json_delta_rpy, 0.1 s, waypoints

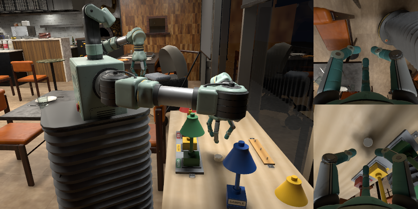R 471 -246 105, 0 0 -100, -93 37 0, 52, tips 0 -34 146, 29 16 147, -29 17 146. L 354 378 289, 0 0 -100, -2 -100 0, 29, tips 0 23 146, 20 -11 146, -19 -11 146. Base. Camera -130 -935 559, 39 86 -32, 91 -42 -3

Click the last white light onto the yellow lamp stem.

{"right": {"position": {"x": -4.9, "y": -14.8, "z": -35.2}, "rotation": {"roll": -0.1, "pitch": -0.1, "yaw": -0.1}, "grip": 0.37, "thumb": {"thumb_x": 0.0, "thumb_y": -0.1, "thumb_z": 0.0}, "index": {"index_x": 0.3, "index_y": -0.3, "index_z": 0.0}, "middle": {"middle_x": 0.4, "middle_y": 0.3, "middle_z": -0.1}}, "left": {"position": {"x": 0.2, "y": 1.0, "z": -0.5}, "rotation": {"roll": -0.1, "pitch": -0.1, "yaw": -0.3}, "thumb": {"thumb_x": 0.0, "thumb_y": 0.5, "thumb_z": 0.0}, "index": {"index_x": 0.1, "index_y": -0.1, "index_z": 0.0}, "middle": {"middle_x": 0.0, "middle_y": -0.1, "middle_z": 0.0}}, "base": {"forward": 0.2, "left": 0.3, "turn_left": 0.0}}
